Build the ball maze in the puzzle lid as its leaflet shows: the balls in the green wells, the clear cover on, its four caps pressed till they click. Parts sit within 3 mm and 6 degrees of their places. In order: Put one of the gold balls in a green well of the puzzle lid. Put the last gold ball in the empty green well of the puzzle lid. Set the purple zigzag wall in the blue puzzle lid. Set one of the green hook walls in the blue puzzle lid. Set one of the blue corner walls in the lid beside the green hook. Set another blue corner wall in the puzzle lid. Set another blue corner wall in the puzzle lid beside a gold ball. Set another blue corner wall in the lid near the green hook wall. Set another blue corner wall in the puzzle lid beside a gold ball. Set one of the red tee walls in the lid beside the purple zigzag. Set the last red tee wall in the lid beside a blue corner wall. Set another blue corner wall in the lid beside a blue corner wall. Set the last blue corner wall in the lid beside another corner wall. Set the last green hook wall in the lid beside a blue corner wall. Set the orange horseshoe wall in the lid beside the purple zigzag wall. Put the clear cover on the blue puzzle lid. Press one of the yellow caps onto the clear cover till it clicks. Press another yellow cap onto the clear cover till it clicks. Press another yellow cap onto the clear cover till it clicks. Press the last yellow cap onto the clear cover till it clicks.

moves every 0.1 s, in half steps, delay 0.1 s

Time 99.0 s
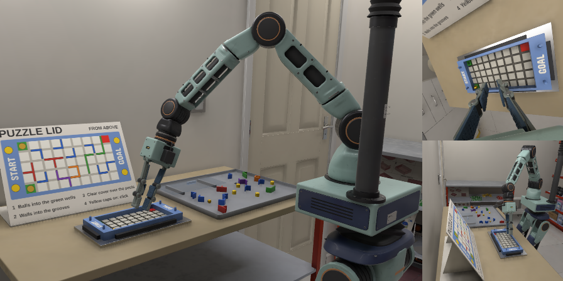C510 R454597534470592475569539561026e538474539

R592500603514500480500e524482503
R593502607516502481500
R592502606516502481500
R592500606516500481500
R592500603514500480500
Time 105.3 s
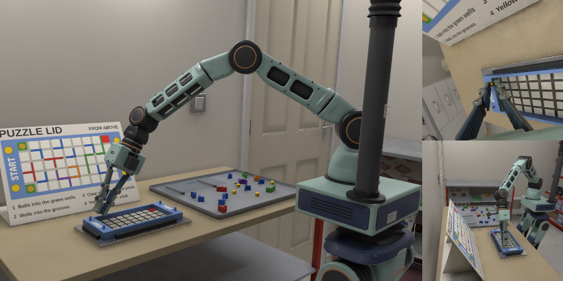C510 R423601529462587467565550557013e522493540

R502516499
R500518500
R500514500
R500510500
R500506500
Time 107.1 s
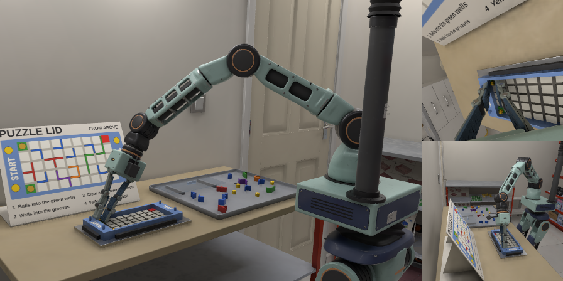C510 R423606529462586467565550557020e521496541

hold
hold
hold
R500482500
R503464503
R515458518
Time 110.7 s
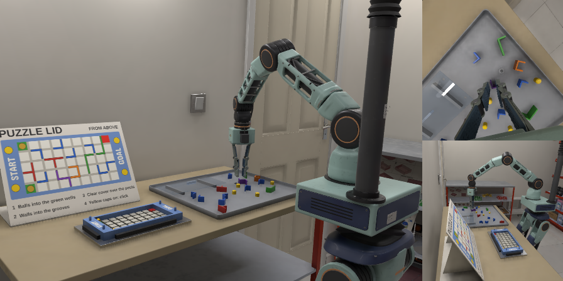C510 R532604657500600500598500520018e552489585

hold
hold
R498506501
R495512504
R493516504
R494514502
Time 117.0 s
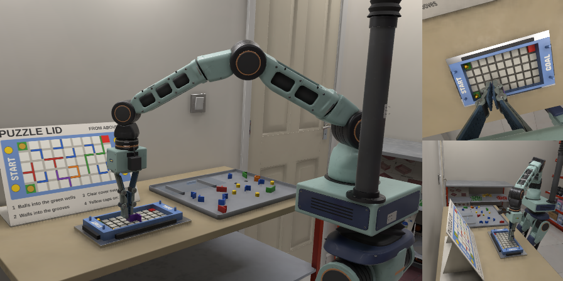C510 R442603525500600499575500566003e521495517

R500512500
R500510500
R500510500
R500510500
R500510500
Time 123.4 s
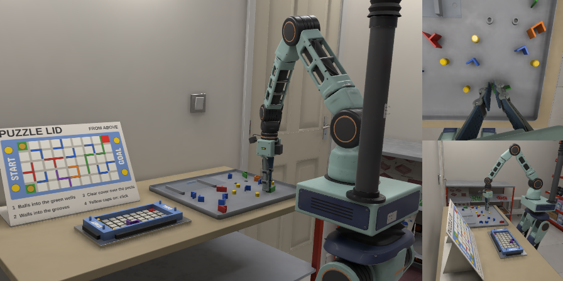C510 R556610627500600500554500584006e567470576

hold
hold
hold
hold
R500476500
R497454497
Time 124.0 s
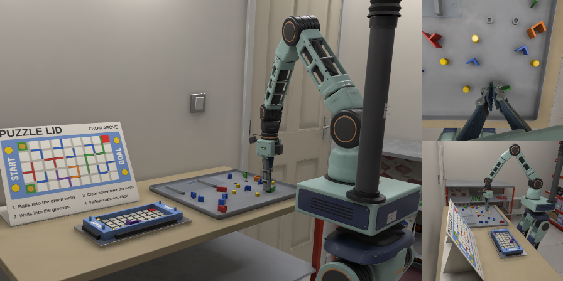C510 R556609627500600500554500584003e567470575

R484440487500494500500
R465442474500488500500
R437458451499478498500
R414478432497468500500
R400492422500462500500
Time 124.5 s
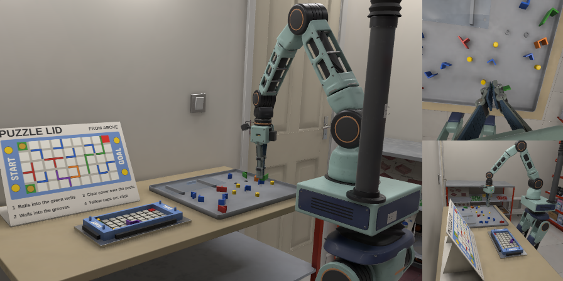C510 R545596619500600500542500591003e569462565

R392498416500458500500
R391502411500458500500
R391502414498458501500
R391500414498458501500
R391500414498460501500e459512470
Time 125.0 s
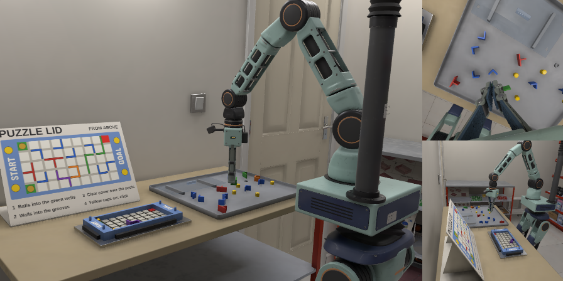C510 R517595596500600501504499600003e561462555

R390500413498460501500
R390500413498458501500
R391500414500458500500
R392502416500458500500
R392502416498460501500
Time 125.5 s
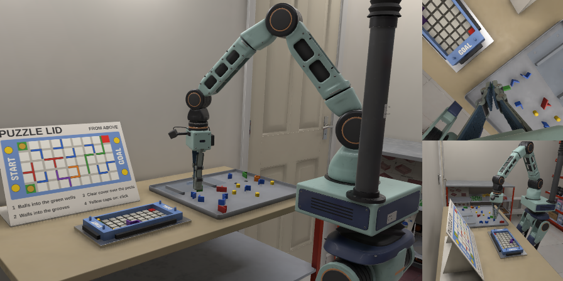C510 R487595572501600501466500594003e549467547

R392500416500460503500
R400502419500462503500
R415506430498468501500
R431512446498478501500
R451518463500488503500
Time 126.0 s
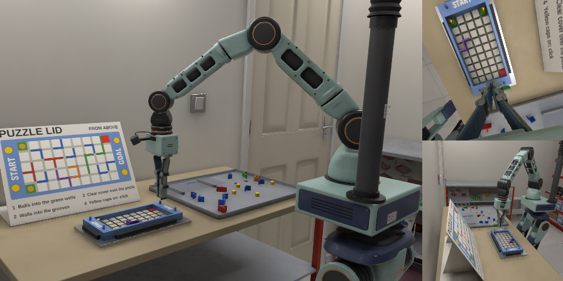C510 R461596551501600500436501577003e534478542

R473518481
R488516489
R496512498500500500500
R500508500
R501504502
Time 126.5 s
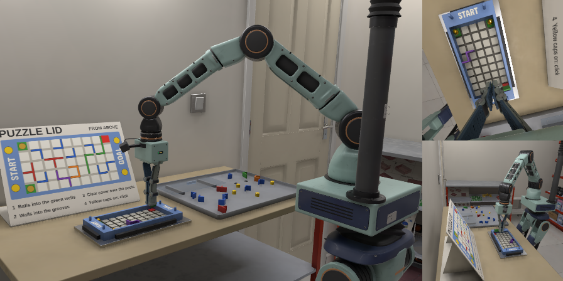C510 R455600547500600500434500575003e529483540

R501504502
hold
hold
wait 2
R499504498
R499510498500498500500
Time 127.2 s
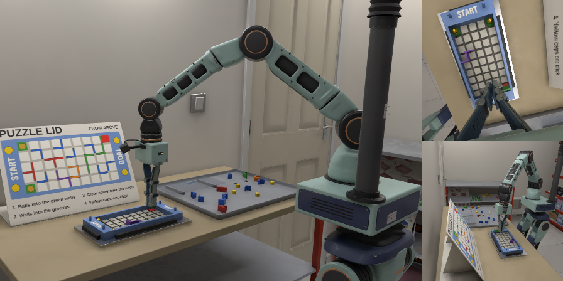C510 R456601547500600500434500575003e529484540

R499512498
R500512500
R500512500
R500512500
R500510500
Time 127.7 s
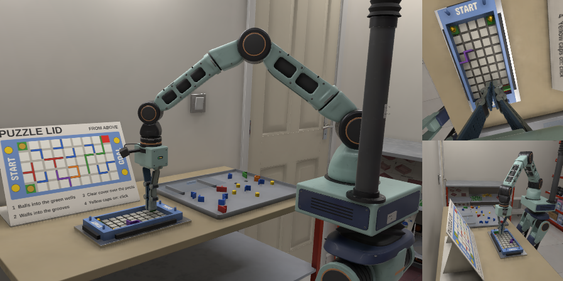C510 R455604547500600500433500574003e528485540

R500510500
R500512500
R500512500
hold
hold
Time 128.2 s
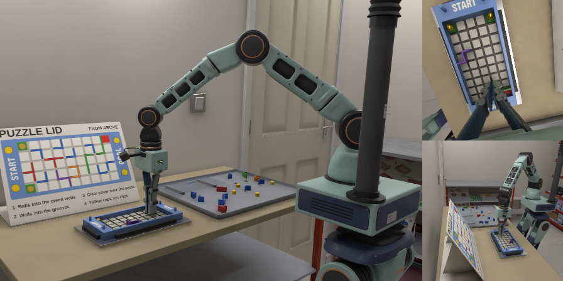C510 R455607547500600500433500574003e527487541

R500500500
hold
R500500500500500500510
R500500500500500500505
hold
hold
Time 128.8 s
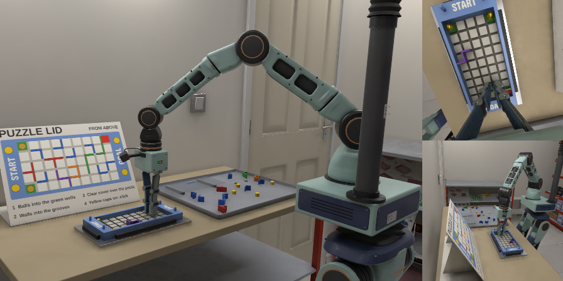C510 R455607547500600500433500574011e527487541

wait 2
R501480502
R506462508500500500507e518476493
R526456528500498500500
R548462551500494500500
R567476577500490500500
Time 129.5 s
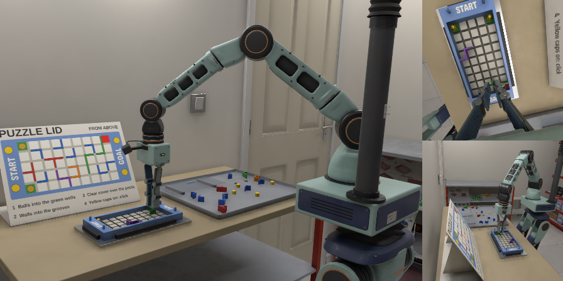C510 R458601550500600500433500574018e530482540

R583490592499488498500
R592498600499486498500
R594500602499486498500
R591498599499486498500
R591500601502486499500
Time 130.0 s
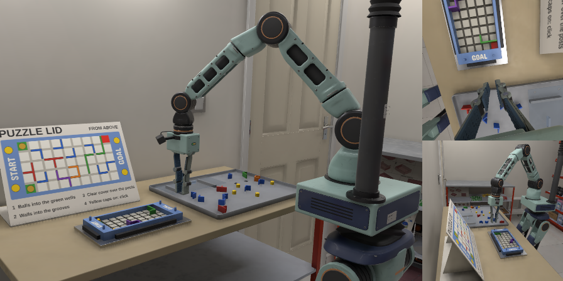C510 R480597574499600500425500566018e544472553

R592500603502486499500
R591500599500486497500
R590500597499486498500
R592500600500486500500
R592500600502486499500e541500539
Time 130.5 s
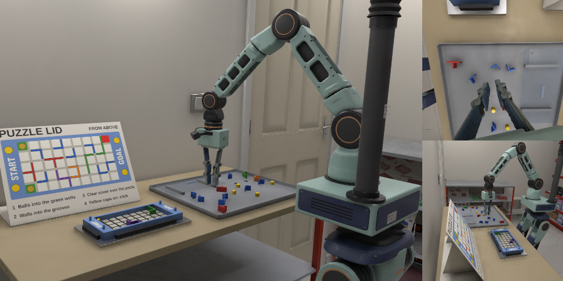C510 R504597602500600500416500555018e558468566

R590500600500486497500e538504539
R590500600500486497500e542510543
R592502600500486500500e546512545
R594500602500486500500
R588502595500488500500
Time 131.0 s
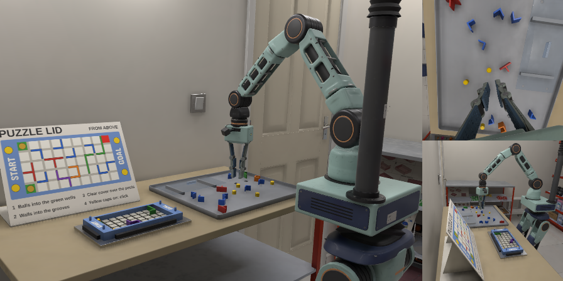C510 R529597629500600500410500543018e571470578

R580506589502488499500
R571512578502490499500
R552520558502494499500
R532528535
R514526517
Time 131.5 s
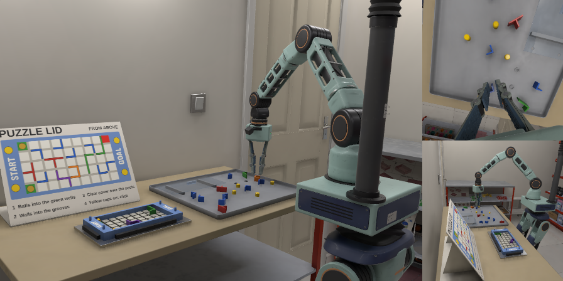C510 R549600651500600499406500534018e581477590

R504520505
R501512502
R500508500500498500500
hold
hold
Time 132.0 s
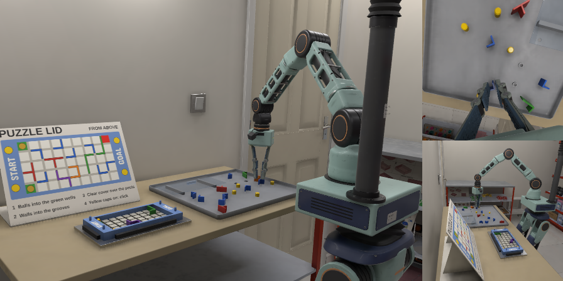C510 R551605654500600500406500534018e581480593

hold
R499504498
R499510498
R499514498
R498516501
R500514500
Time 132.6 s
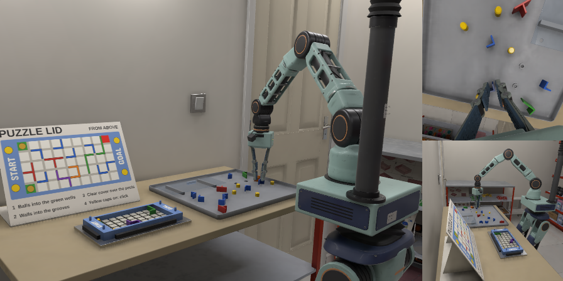C510 R551607653500600500406500533018e581481593

R500510500
hold
R500502500
R500502500500500500482
hold
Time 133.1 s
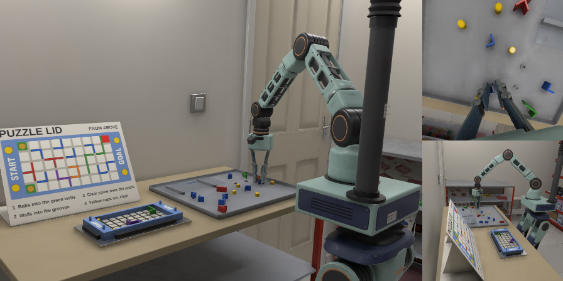C510 R551609653500600500406500533018e580482594

hold
hold
hold
hold
hold
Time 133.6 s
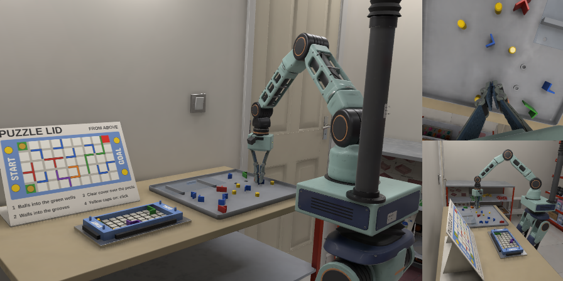C510 R551609653500600499406500534003e580482594

hold
hold
hold
R500480500
R497458497
R487444488500502500500
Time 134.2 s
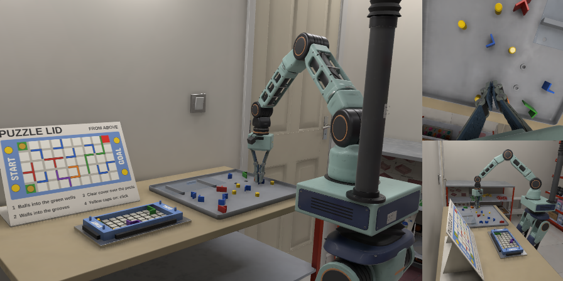C510 R551608653500600500406500533003e581481594

R472442474500504500500
R449456449500506500500
R427474426500510500500
R412490412500512500500
R407496408500514500500
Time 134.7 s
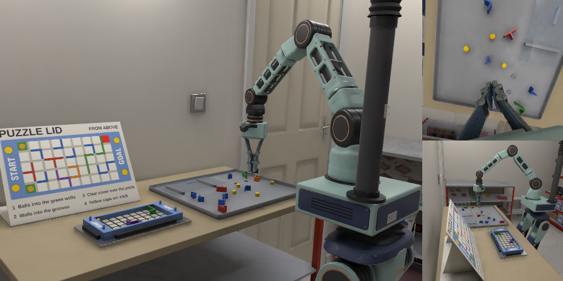C510 R541596643500600500408500538003e578472584

R407500408500514500500e447488456
R407500408498514501500
R408500407498512501500
R407500406498512501500
R406500404500514500500
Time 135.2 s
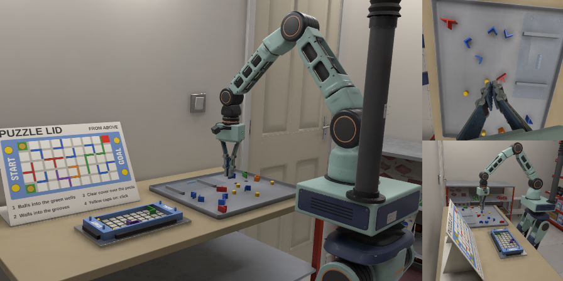C510 R516595618500600500413500549003e565469572

R406500407500514500500
R407500408498514501500
R407500408498514501500
R407500406498514501500
R406500404500512500500
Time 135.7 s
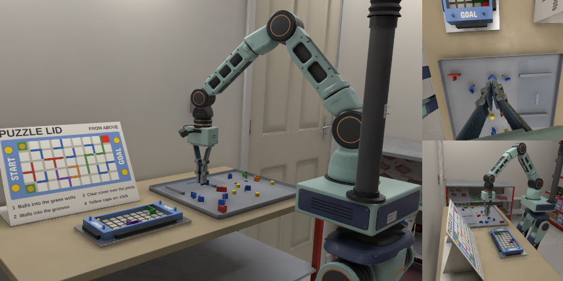C510 R490595592500600500420500561003e551470561

R407500406501512502500
R407502408500514503500e446528451
R407502408500514503500
R410500409500512500500
R420502418500510500500
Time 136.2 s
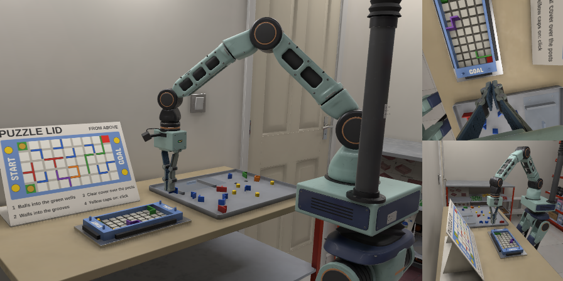C510 R465595566500600500429500570003e536478549

R431506430500510503500
R448514447
R463518463
R480518480
R491514492
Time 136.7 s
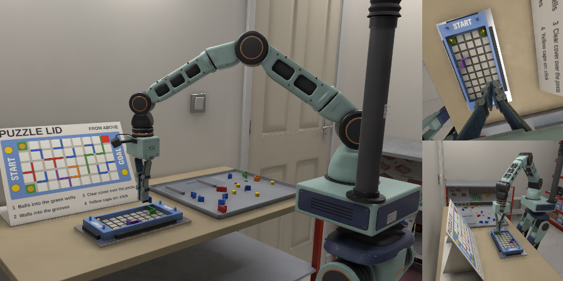C510 R448598549501600500434500575003e526488540

R497510500
R500506500500502500500
R500506500
R500504500500500500500
hold
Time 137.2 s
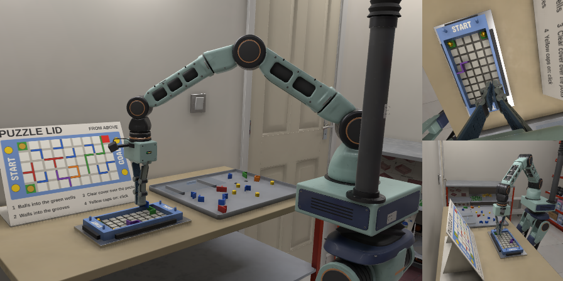C510 R447600548500600500434500576003e524490540

R500500500
hold
hold
R500502500
R500508500
R500512500
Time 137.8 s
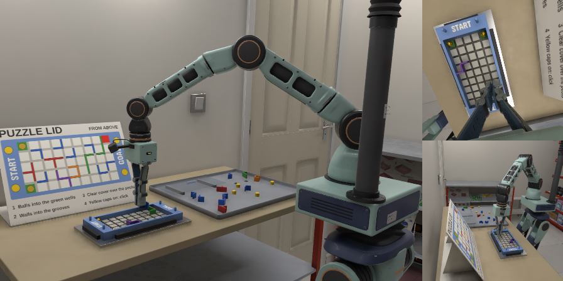C510 R447601548500600500434500575003e524490540

R500512500
R500510500
R500512500
R500512500
R500512500
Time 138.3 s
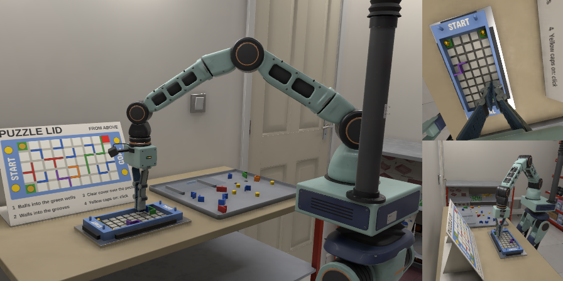C510 R447604548500600500434500575003e523492540

R501512502
R500512500
R500508500
hold
hold
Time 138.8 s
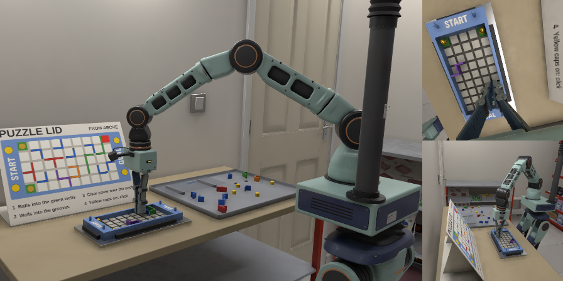C510 R447607548500600500434500575003e522493540

R500500500500500500510
R500500500500500500505
hold
hold
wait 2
R501480502
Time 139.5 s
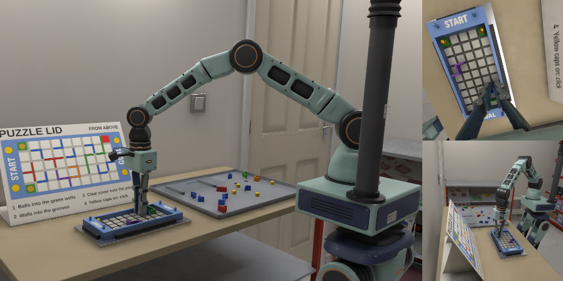C510 R447607548500600500434500575011e522493540

R508460506500504500507
R534452521500516500500
R563462538500530500500
R590476557500542500500
R611490569500550500500
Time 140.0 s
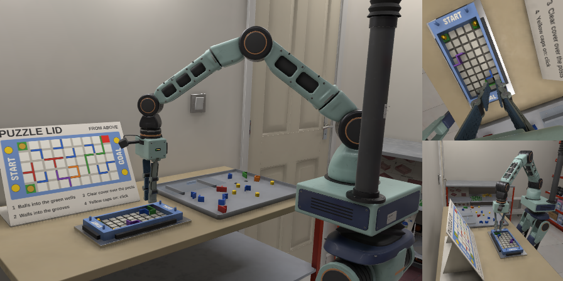C510 R457598554499600500447500585018e529484541

R616498572499554498500
R617498574499554498500
R617500574499554498500
R616500572499554498500
R605504566500548497500e538474507
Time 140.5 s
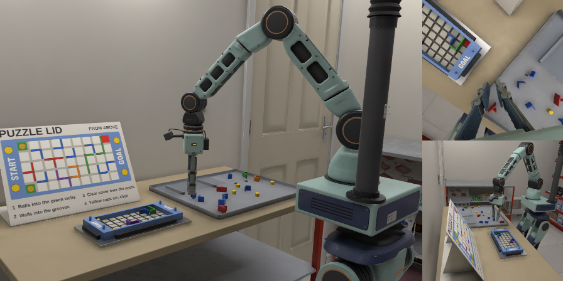C510 R488597574499600500495500600018e546469546

R592510556502542499500
R566520541502530499500
R546526529500520497500
R523526515500510497500
R508520504
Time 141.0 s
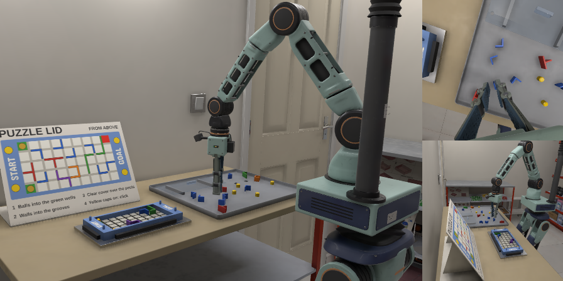C510 R507602586500600500525500597018e552465550

R503514500
R500508500
hold
hold
hold
R502506499
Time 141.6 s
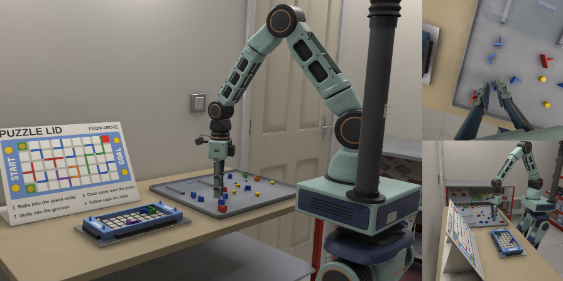C510 R508605586500600500526500597018e551466551

R504512499
R506516498
R503516497
R502514499
R500510500
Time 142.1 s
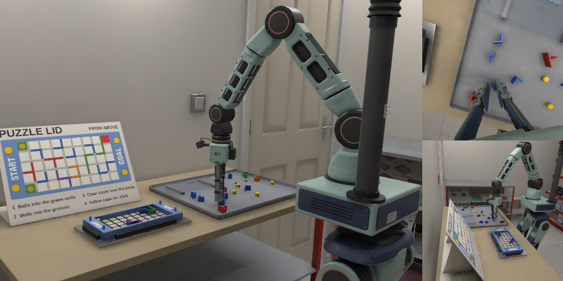C510 R509608585500600500526500597018e549468552

R500508500
hold
hold
R500500500500500500482
hold
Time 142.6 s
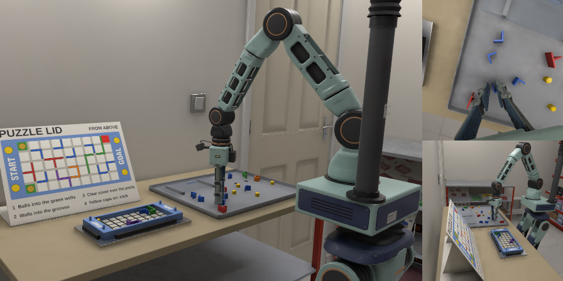C510 R509609585500600500526500597018e549468553

hold
hold
hold
hold
hold
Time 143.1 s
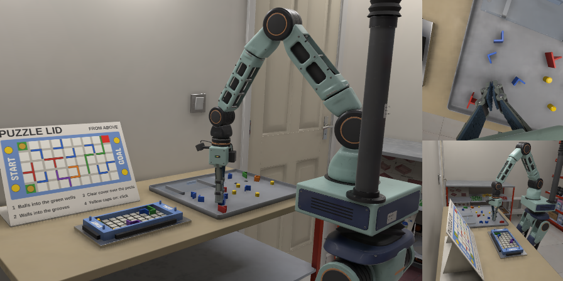C510 R509609585500600500526500597003e549469553

hold
R500480500
R497458500
R487444490500494500500
R469442479500486500500
R442456462499476498500
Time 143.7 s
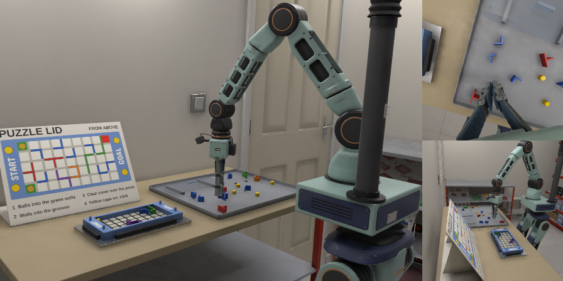C510 R508602585500600500524500597003e553465550

R416474448499468498500
R399492436500462500500
R394500430500460500500
R390500428500458500500
R390500428500460503500
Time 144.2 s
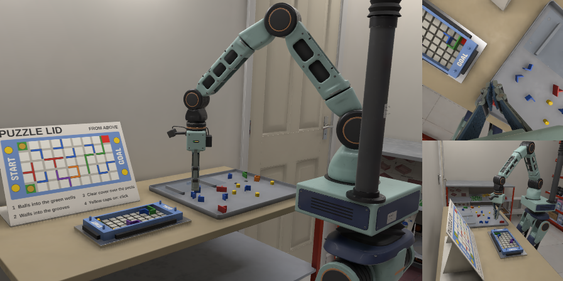C510 R485595570501600500493500600003e546468544

R390502428500458503500
R388502427500458503500e442554475
R390502428500458503500e441560474
R391500427500458503500
R402504436501462502500
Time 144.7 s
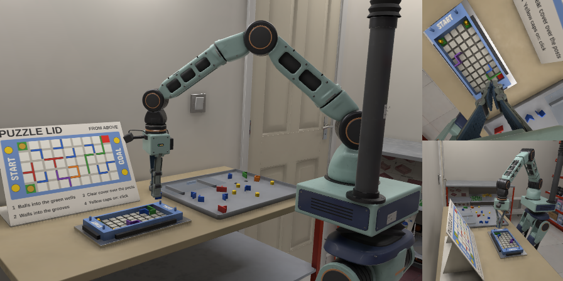C510 R455595550501600500456500590003e530482539

R418508446500470500500
R438514461500480503500
R457516474500488503500
R476516484500494503500
R489516493
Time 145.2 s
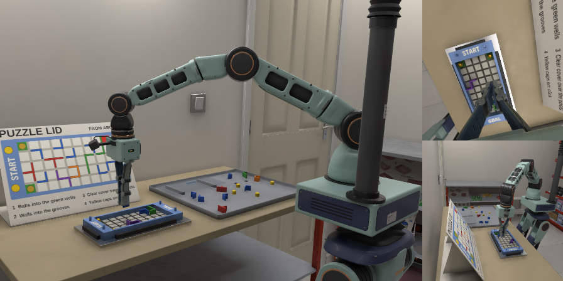C510 R436597537501600500435500576003e518500534

R497510500
R498506501
R500506500
R500506500
hold
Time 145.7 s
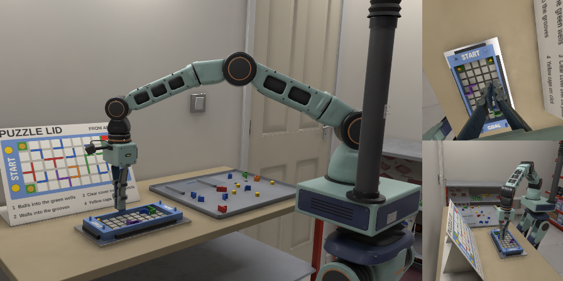C510 R434600536500600500434500575003e517502534

hold
hold
R501502502
R503506500
R503510500
R500512500500498500500
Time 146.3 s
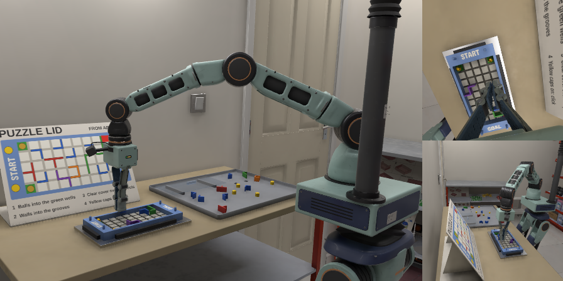C510 R434602537500600500434500576003e517502534

R500512500
R500510500
R500510500
R498512501
R498512501
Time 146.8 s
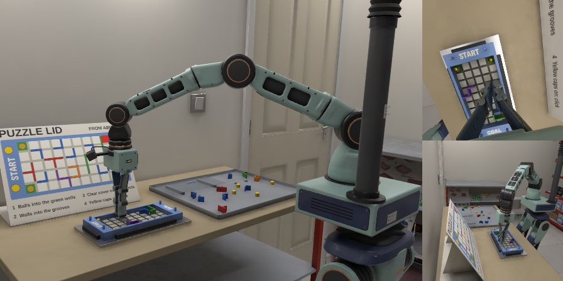C510 R434605537500600500434500575003e516503534

R500512500
R502510499
hold
hold
R500500500500500500510
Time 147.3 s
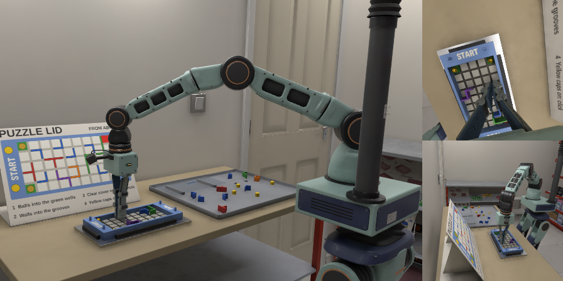C510 R434607537500600500434500575003e516504534

R500500500500500500505
hold
hold
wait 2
R501480502
R505460509500500500507
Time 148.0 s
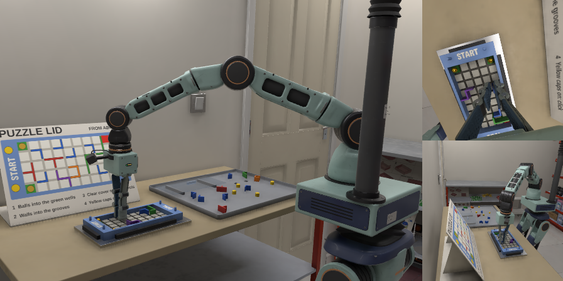C510 R434607537500600500434500575011e516504534

R521454534
R540462563499502498500
R558476590
R569490607499502498500
R576498614500504500500
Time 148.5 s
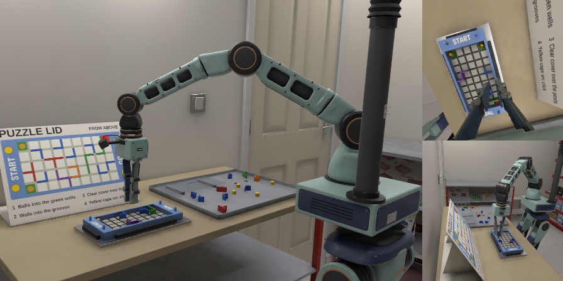C510 R442597549500600500434500575018e523493540

R576500614
R577500616500502497500
R574500616500504497500
R575500617
R576500614500502500500e536486546
